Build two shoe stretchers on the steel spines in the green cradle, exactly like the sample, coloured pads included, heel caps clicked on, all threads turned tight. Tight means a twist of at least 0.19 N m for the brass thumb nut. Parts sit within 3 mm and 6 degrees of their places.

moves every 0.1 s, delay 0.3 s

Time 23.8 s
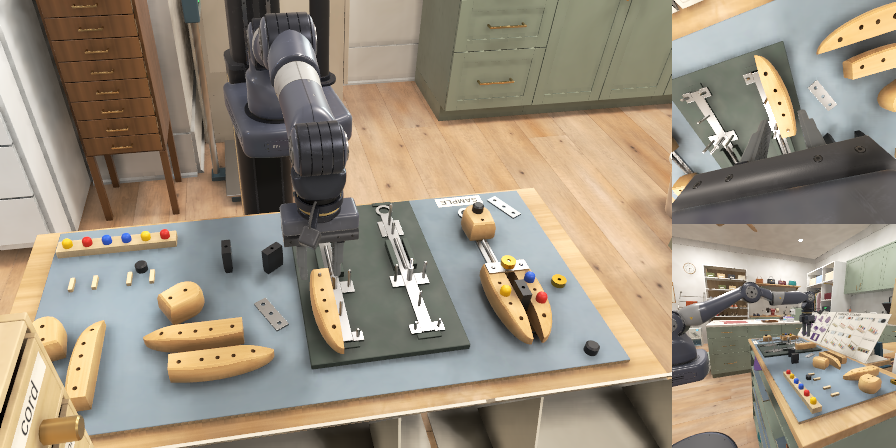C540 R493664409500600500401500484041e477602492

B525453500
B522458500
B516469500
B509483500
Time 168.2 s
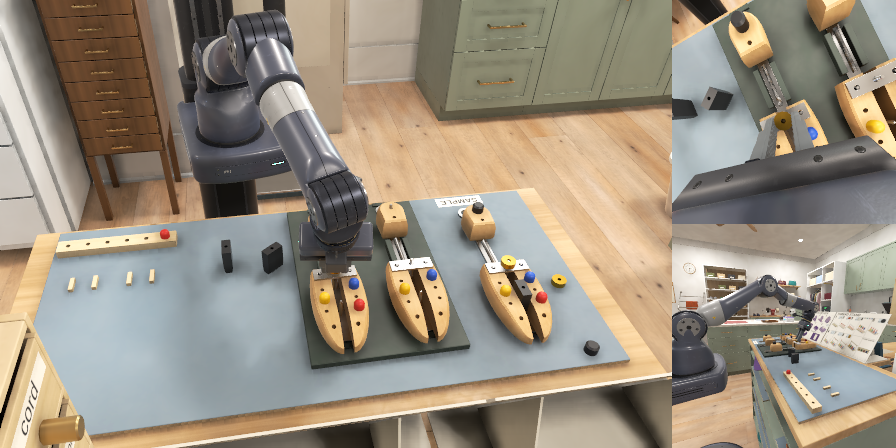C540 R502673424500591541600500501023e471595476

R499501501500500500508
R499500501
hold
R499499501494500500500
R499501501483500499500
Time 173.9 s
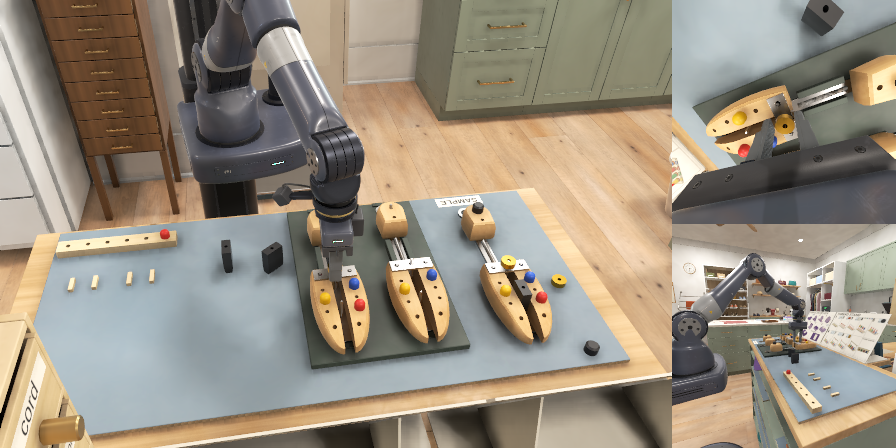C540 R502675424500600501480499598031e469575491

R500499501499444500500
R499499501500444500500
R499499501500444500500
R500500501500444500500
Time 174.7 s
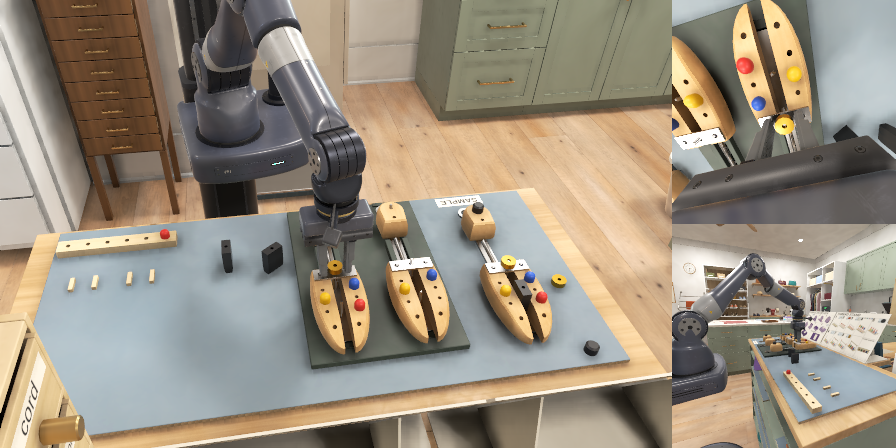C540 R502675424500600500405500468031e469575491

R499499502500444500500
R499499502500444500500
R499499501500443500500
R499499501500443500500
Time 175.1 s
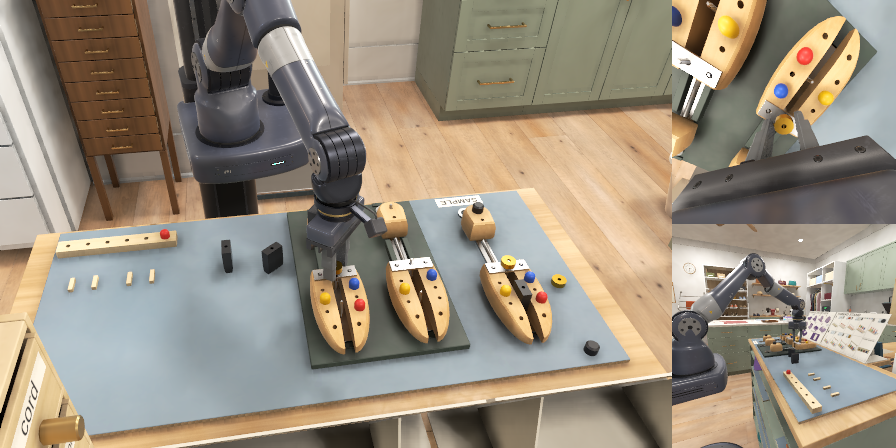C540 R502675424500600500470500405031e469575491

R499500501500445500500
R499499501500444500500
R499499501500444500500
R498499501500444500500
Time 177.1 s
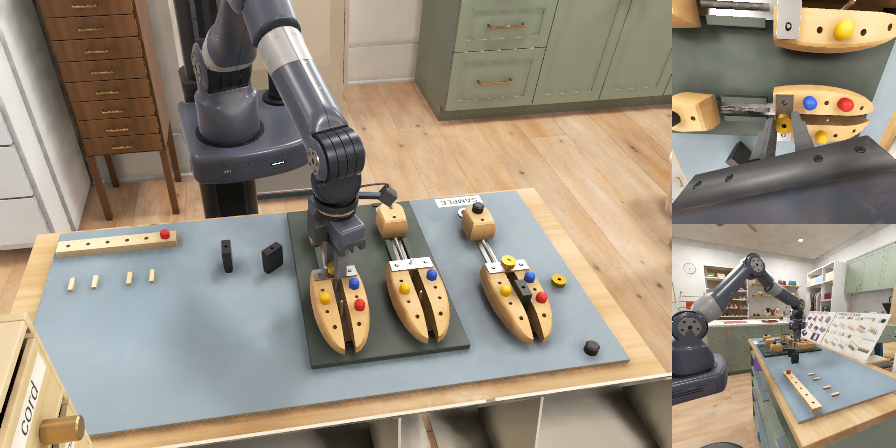C540 R502675424500600501538500408023e469574491

R499499500500556500500
R499499500500556500500
R499499500500556500500
R499499500500556500500
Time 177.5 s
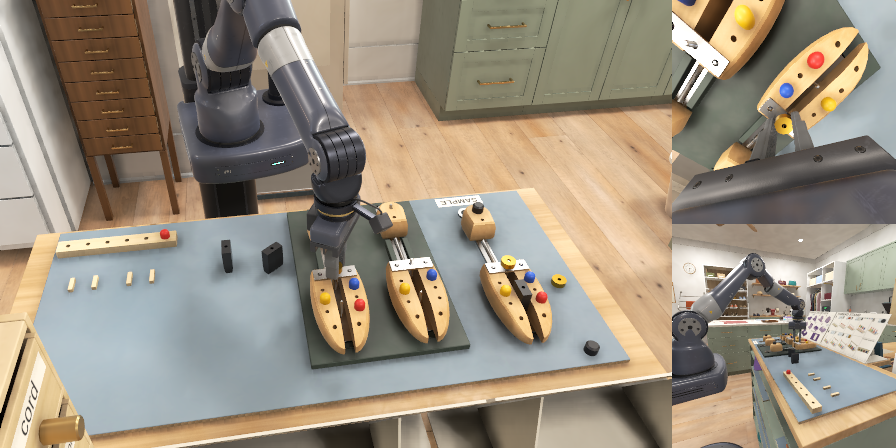C540 R502675424500600500446500416023e469575491

R499499500500556500500
R499499500500555500500
R499499500500555499500
R499499500500557500500
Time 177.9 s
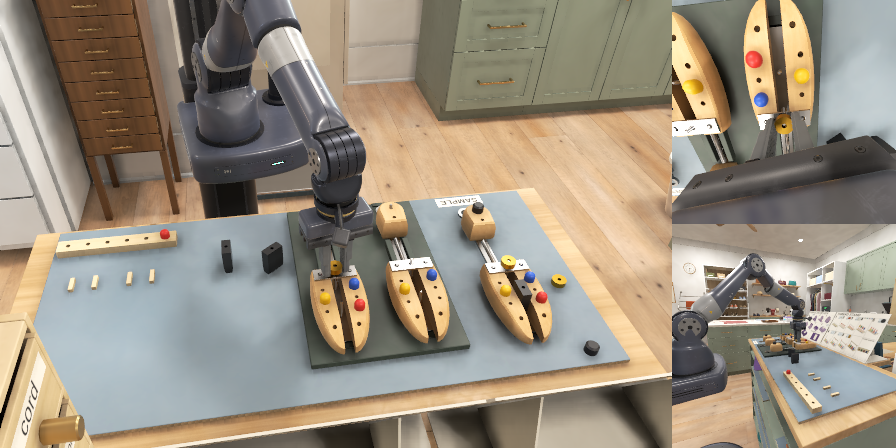C540 R502675424499600500401500485023e469575491

R499499500500557500500
R499499500500556499500
R499499500500556500500
R499499500500557500500
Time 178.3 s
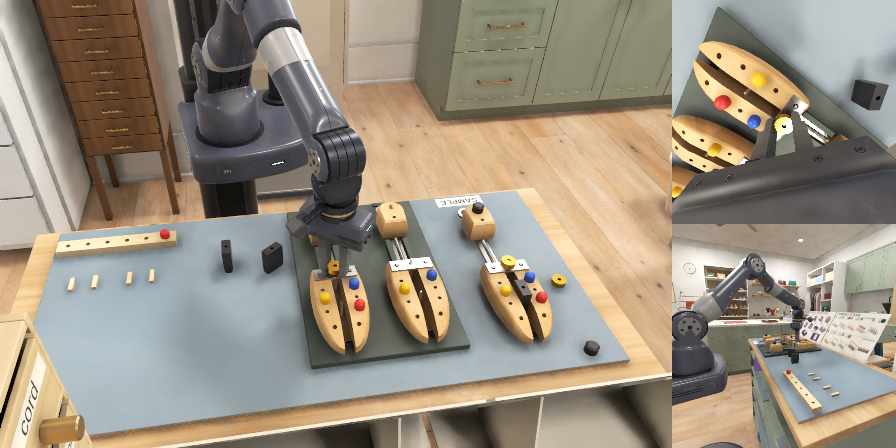C540 R502675424499600501422499563023e469575491

R499499500499557500500
R499499500499556500500
R499499500500557500500
R499499500500557500500
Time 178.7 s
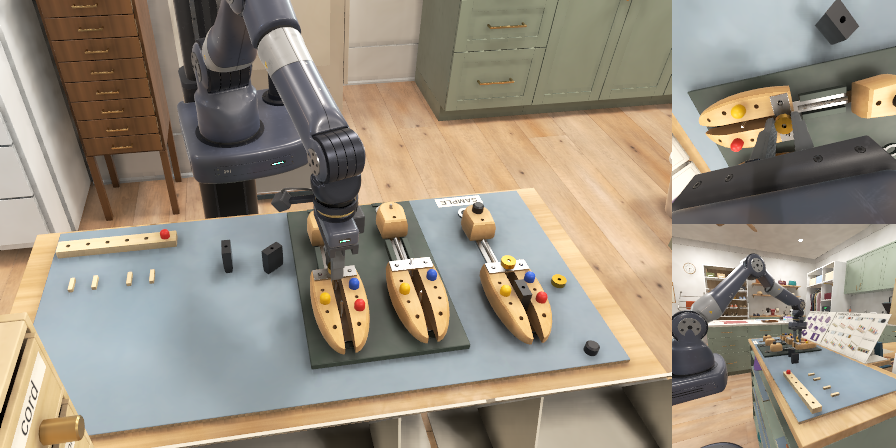C540 R502675424500600501485499599023e469575491

R499499500499553500500
R499499500499533500500
hold
hold
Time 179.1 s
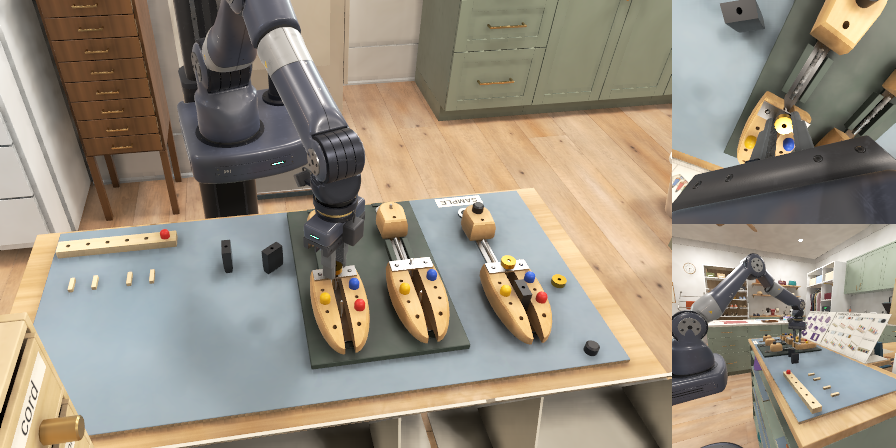C540 R502675424500600501563499577023e469575491

hold
R498499500499500500510
R498499500499500500508
hold
R499500501500500500500
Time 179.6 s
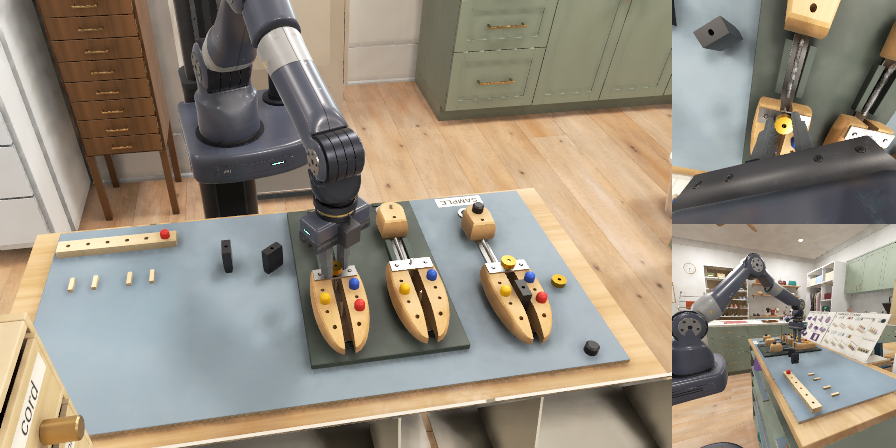C540 R502675424500600501577499563023e469575491

R500499501500487500500
R500499501500465500500
R499499501500450500500
R499500500500444500500
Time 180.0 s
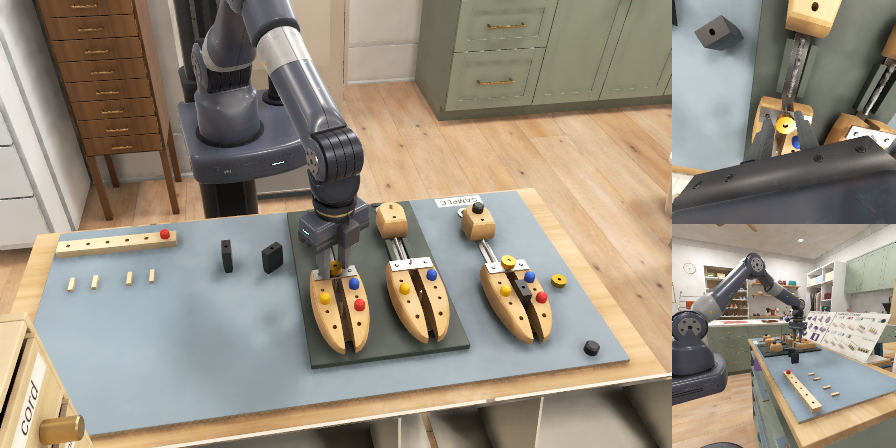C540 R501675424500600501578500563031e469575491

R499499500500443500500
R499499500500444500500
R499499500500444500500
R499499501500444500500
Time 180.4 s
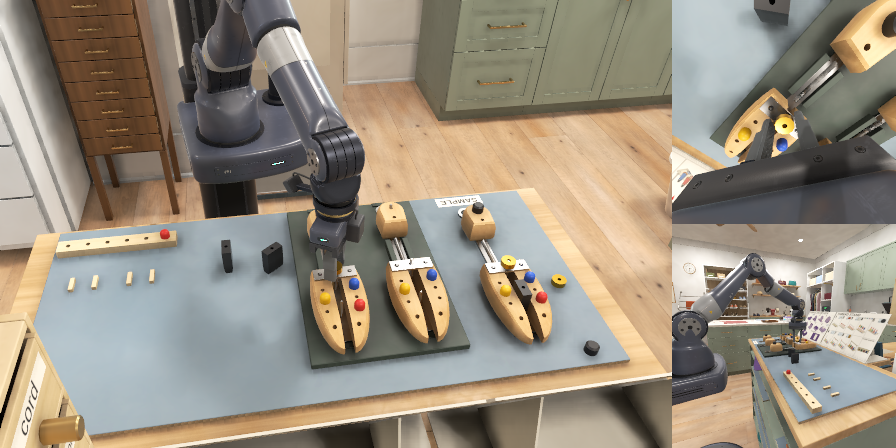C540 R502675424500600501512499599031e469575491

R500499501500443500500
R500499501500444500500
R500499501500444500500
R499499501500444500500
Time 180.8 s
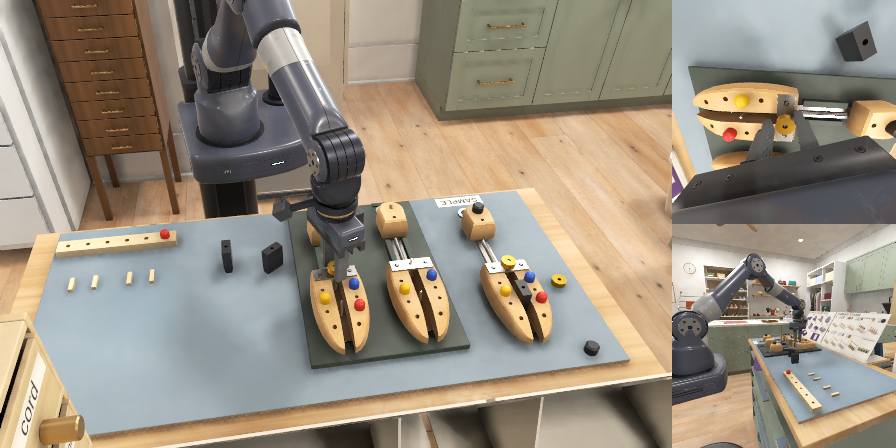C540 R502675424499600501434499575031e469575491

R499499501500443500500
R499499501500443500500
R500499501500444500500
R500499501500443500500
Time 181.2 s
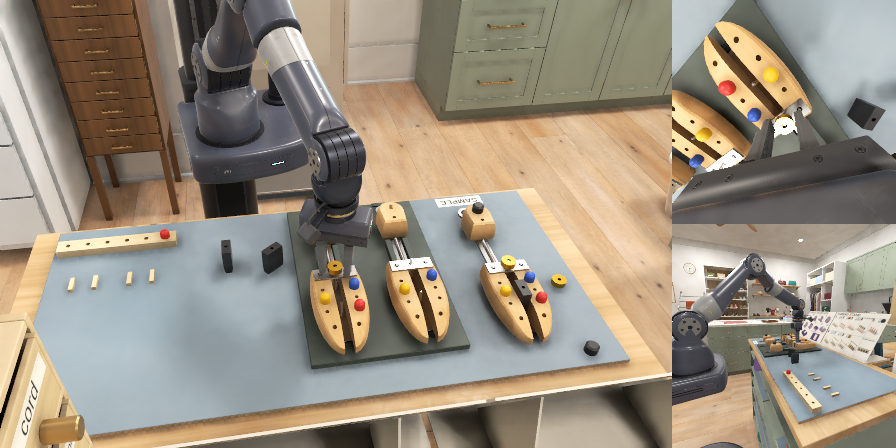C540 R502675424499600500401499512031e469575491

R500500501500444500500
R499500501500445500500
R499499502500443500500
R499499502500443500500
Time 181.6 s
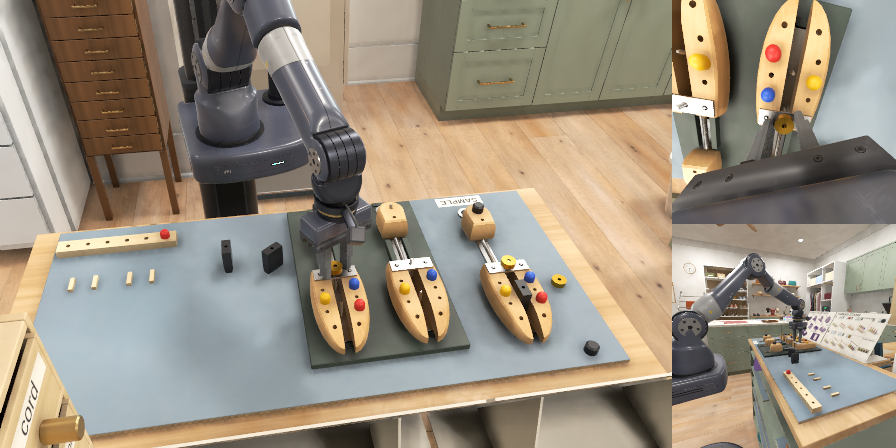C540 R502675424500600500426500432031e469575491

R499499501500444500500
R499499501500443500500
R498499501500444500500
R498499501500444500500
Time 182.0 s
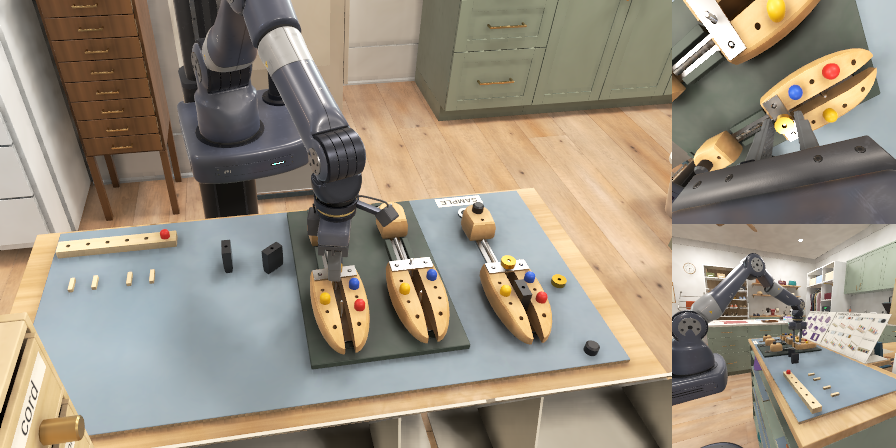C540 R502675424500600501501501400031e469575491

R498499501500444500500
R499499501500443500500
R499499501500456500500
R499499500500478499500
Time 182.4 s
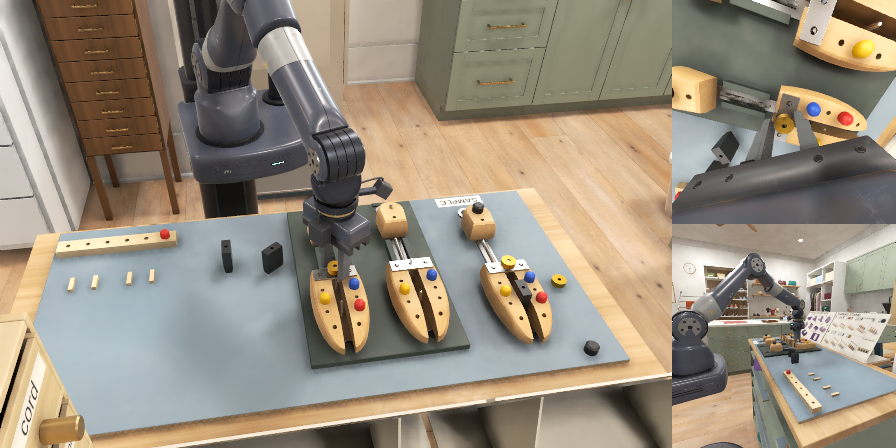C540 R502675424500600501575501434031e469575491

R499499500500494499483
hold
hold
hold
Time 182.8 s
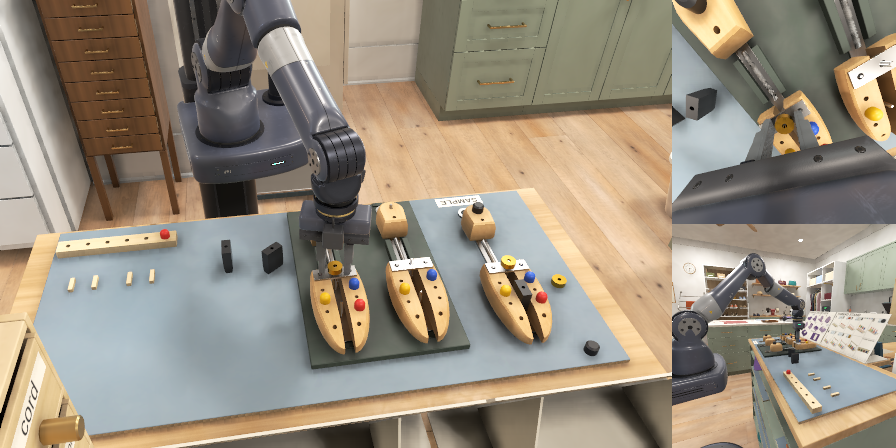C540 R502675424500600501599500490031e469575491

R499499501499513500500
R499499501499536500500
R499500501500551500500
R499499501500555500500
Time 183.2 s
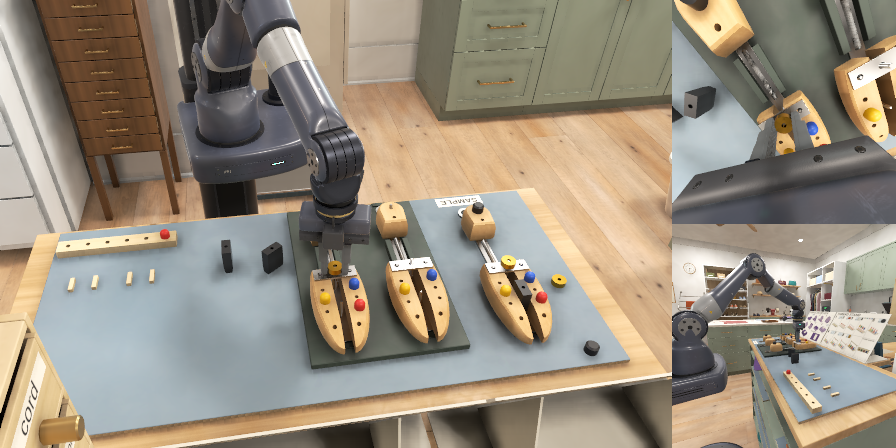C540 R502675424500600501600500490023e469575491

R500499501500555500500
R500499501500556500500
R500499501500557500500
R500500501500557500500
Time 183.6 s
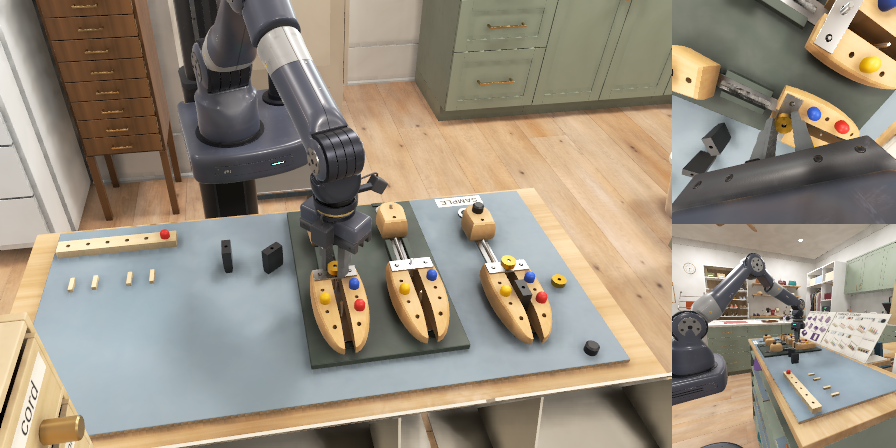C540 R502675424500600500573500431023e469574491

R500500500500557500500
R500500500500556500500
R500500500500557499500
R500500500500557499500
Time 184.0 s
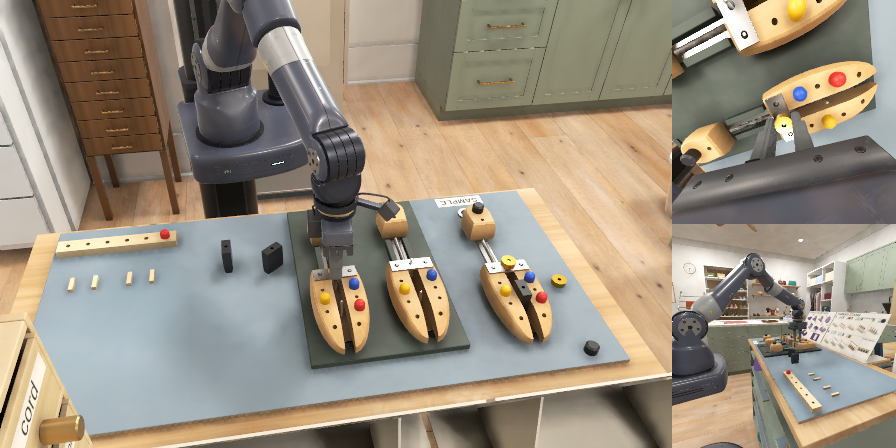C540 R502675424500600500496500400023e469574491

R500499500500556499500
R499500499500556499500
R499500499500556499500
R499500499500556499500
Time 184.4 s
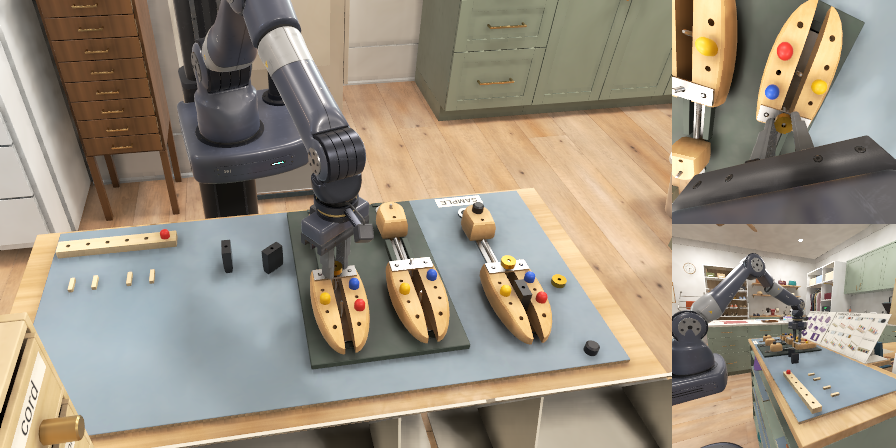C540 R502675424499600500423500437023e469575491

R499500499500556499500
R499499499500557499500
R499499500500557500500
R498500500499556500500
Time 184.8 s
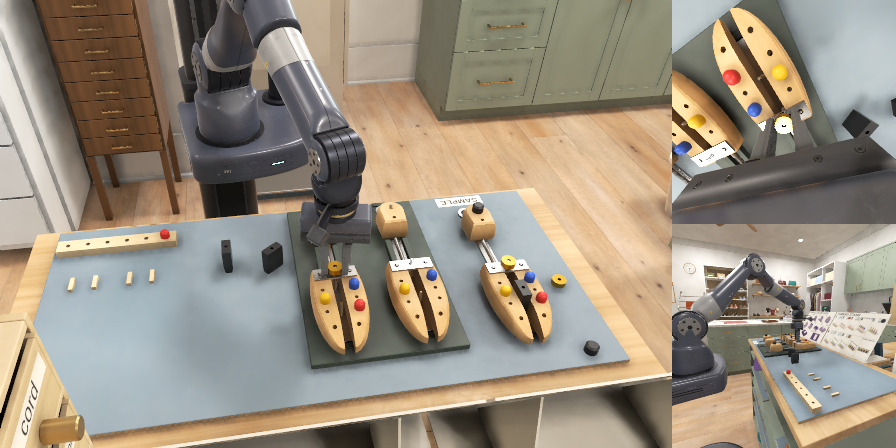C540 R502675424499600501401499515023e469575491

R498500500499557500500
R498500500500557500500
R498500500500557500500
R498499500499557500500
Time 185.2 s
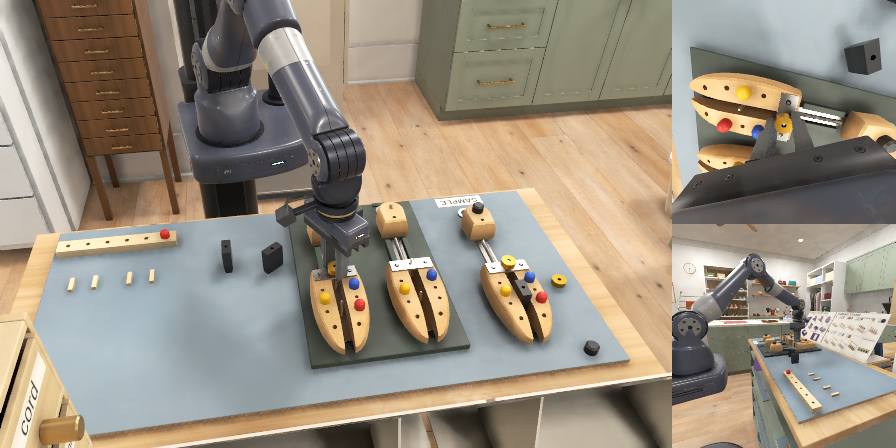C540 R502675424499600501454499589023e469575491

R498499501499556500500
R498500501500557500500
R498499501500544500500
R498499501500520500500
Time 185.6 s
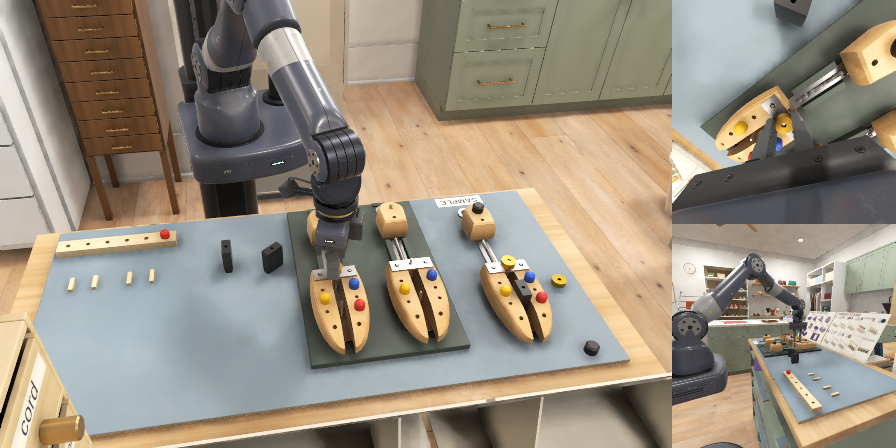C540 R502675424500600501537499593023e469575491

hold
hold
R498499501500500500510
R498499501500500500508
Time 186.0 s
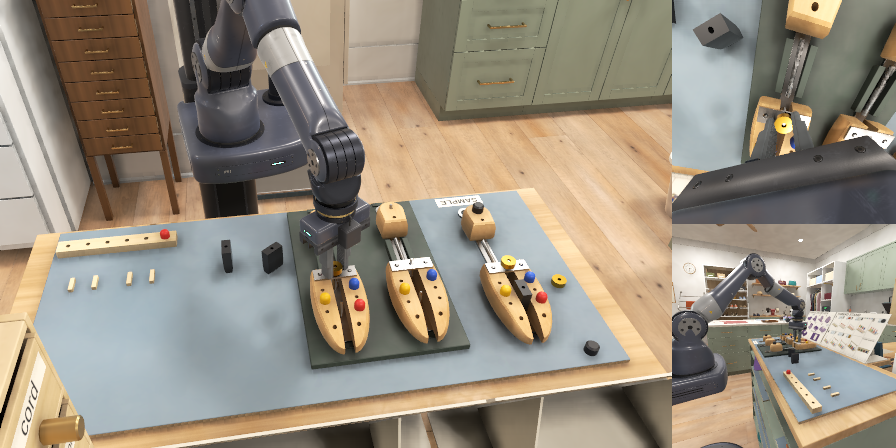C540 R502675424500600501577499564023e469575491

hold
hold
R499500501500496500500
R499500500499476500500
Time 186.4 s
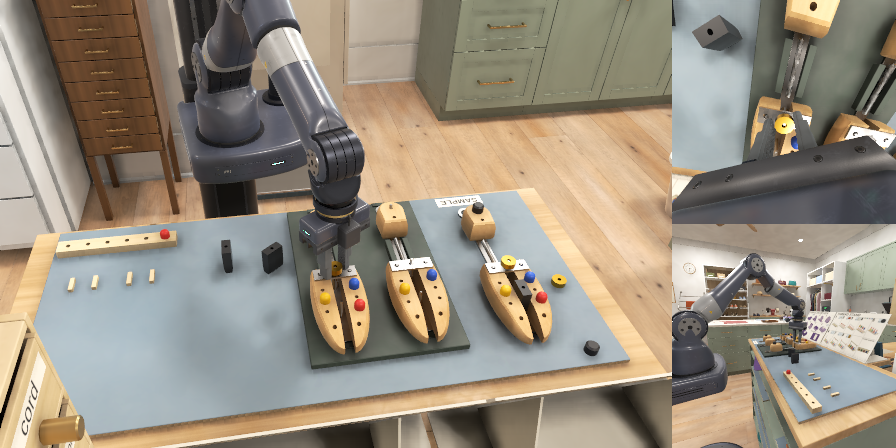C540 R502675424500600501578499563031e469575491

R499499500499455500500
R499498501500446500500
R499499500500445500500
R500500500500445500500
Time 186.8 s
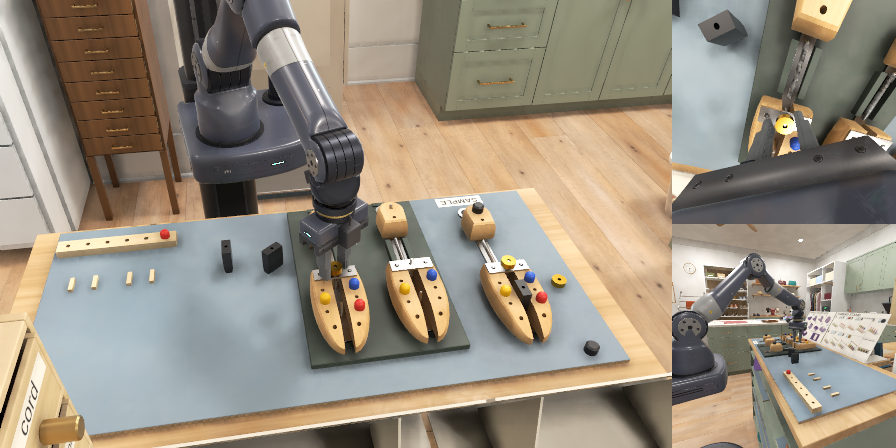C540 R501675424500600500560500580031e469575491

R500499500500444500500
R499499501500443500500
R499499501500444500500
R500499501500444500500
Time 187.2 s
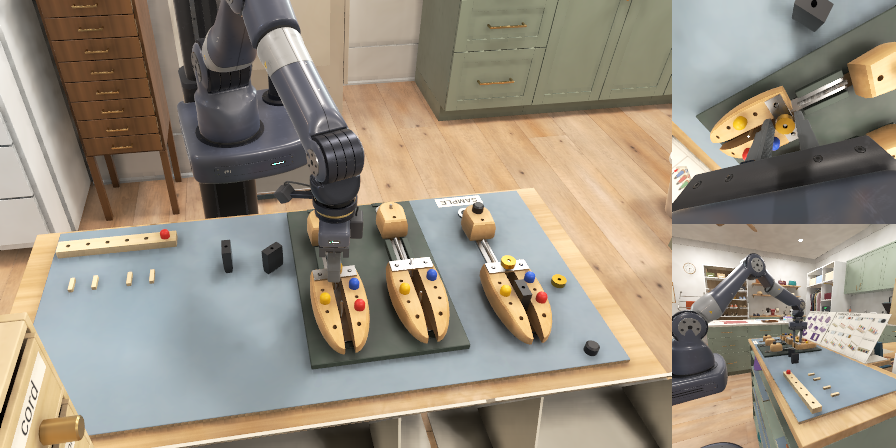C540 R502675424500600501481499598031e469575491

R500499500500443500500
R499499501500444500500
R499499501500444500500
R500499501500444500500
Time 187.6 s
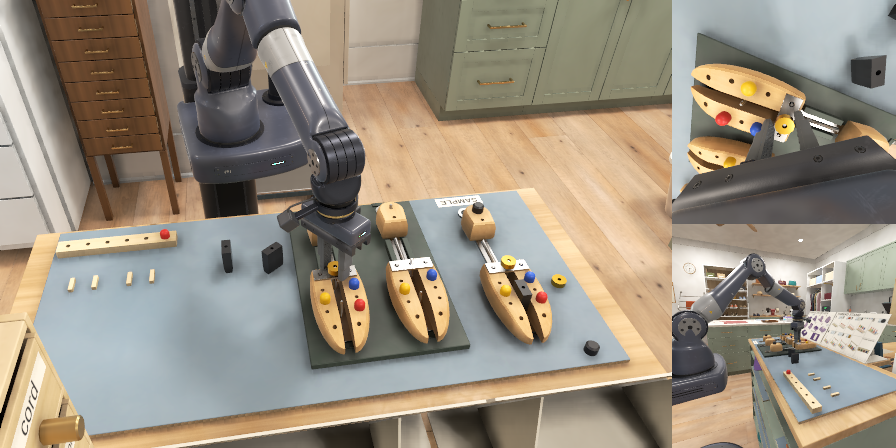C540 R502675424500600501420499560031e469575491

R500499501500444500500
R499499501500443500500
R499499501500444500500
R499499502500443500500
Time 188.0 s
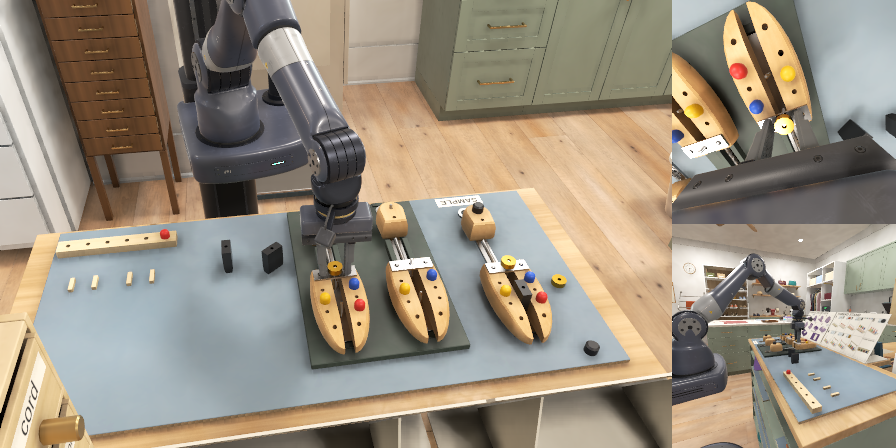C540 R502675424500600501405500469031e469575491

R499500502500445500500
R499499501500444500500
R499499501500443500500
R499499501500444500500
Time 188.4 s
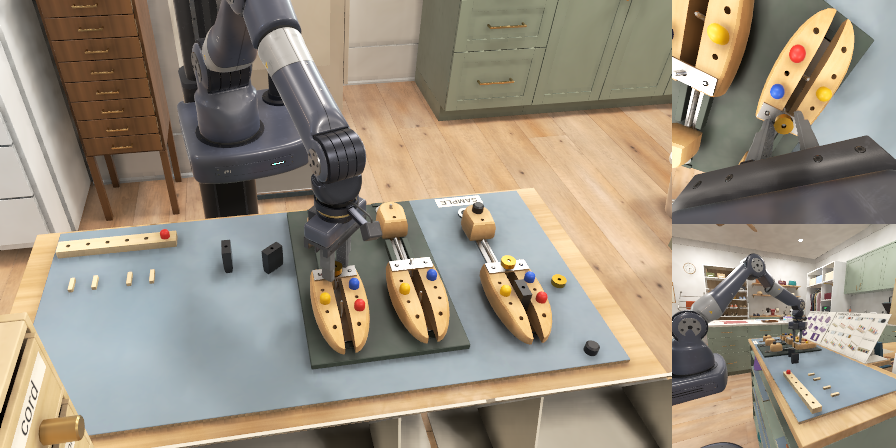C540 R502675424500600501460500408031e469575491

R499499501500445500500
R499499501500443500500
R499499501500443499500
R498499501500444499500
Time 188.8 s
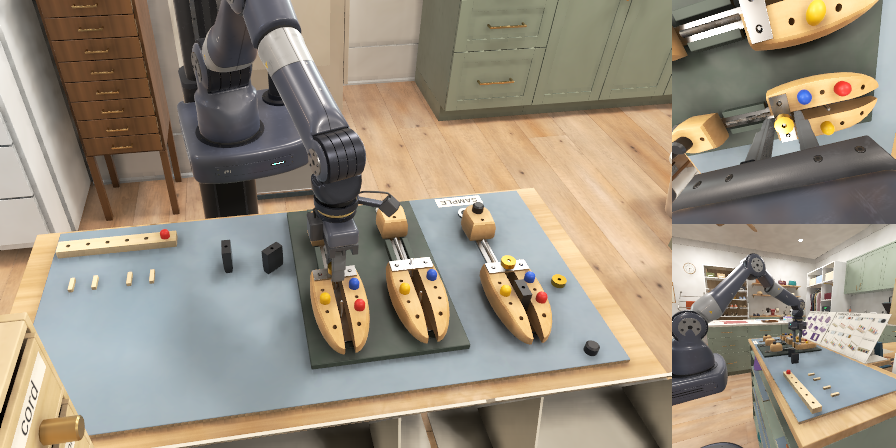C540 R502675424500600501532501405031e469575491

R498499501499448500500
R499499501499467500500
R499499501500489500483
hold
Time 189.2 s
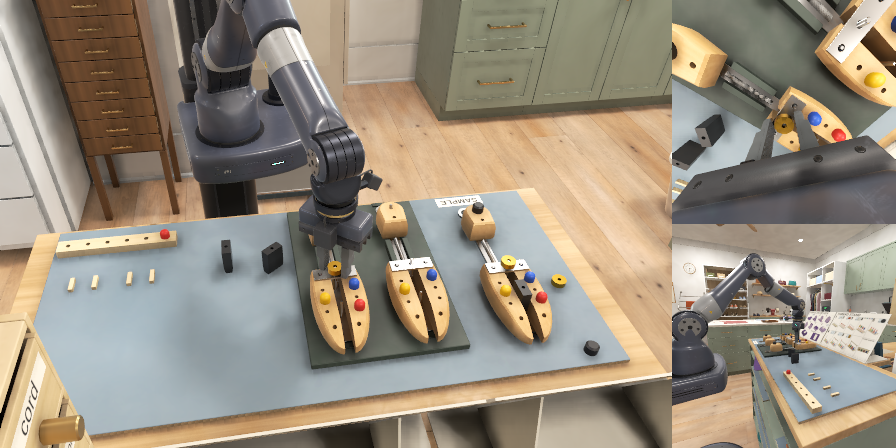C540 R502675424500600501596500471031e469574491

R499500500500500500500
hold
R499500501500504500500
R499500501500524500500
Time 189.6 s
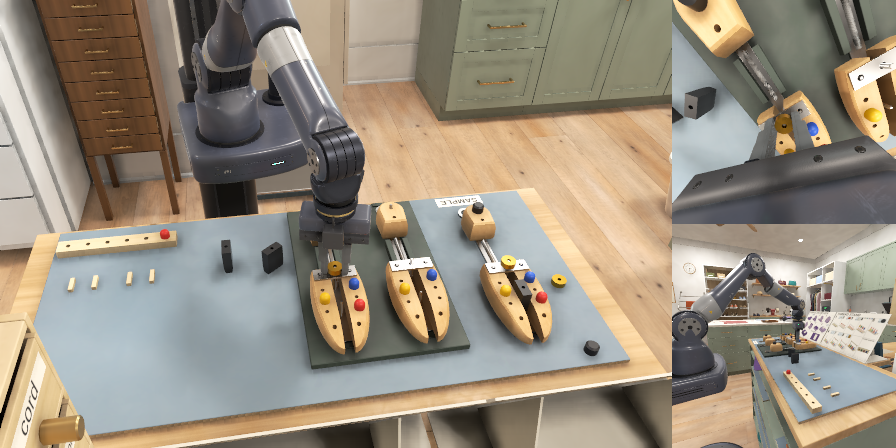C540 R502675425500600501600500490024e469575491

R499500501500545500500
R499500501500554500500
R499500500500556500500
R499500500500555500500
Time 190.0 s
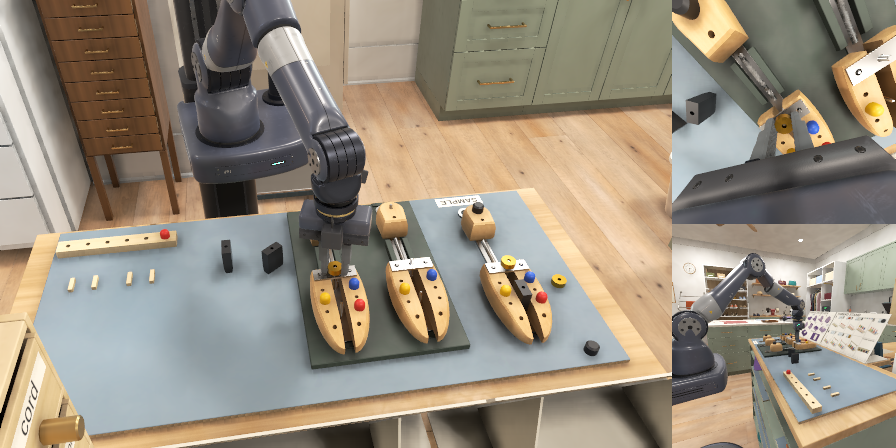C540 R502675425500600501594500466023e469575491

R499500500500556500500
R499500500500556500500
R499500500500558500500
R499500500500557500500
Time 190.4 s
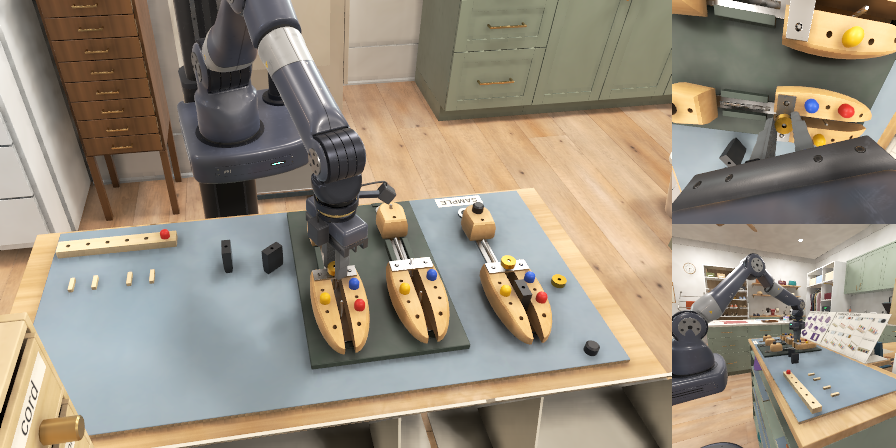C540 R502675424500600501547501412023e469575491

R499500500500557500500
R499500500500556500500
R499500500500557500500
R499500500500557500500
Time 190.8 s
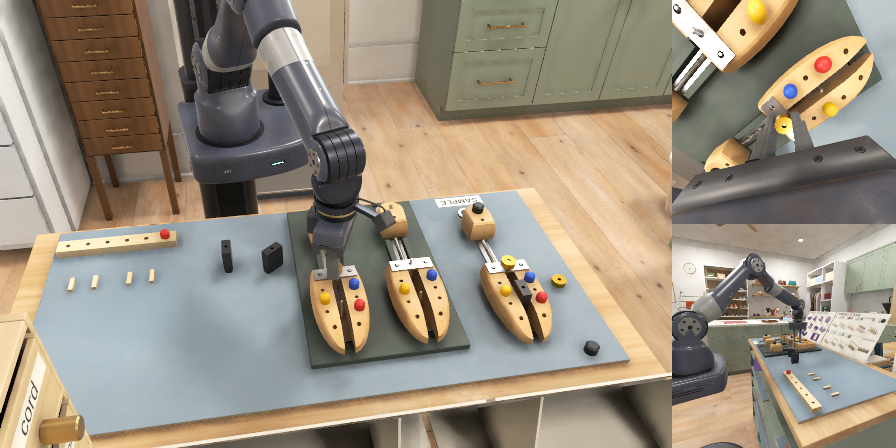C540 R502675424500600501466501406023e469575491

R499500500500557500500
R499500500500556500500
R499500500500557500500
R499500500500556500500
